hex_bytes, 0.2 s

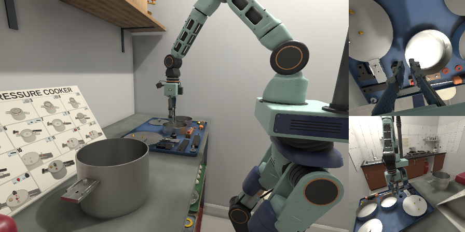R -8 231 903, 0 100 0, 26 0 97, 16. Base. Camera 1124, 0 23 97, 100 -2 0

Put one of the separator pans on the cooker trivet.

8057F7833800800800E2B800800800
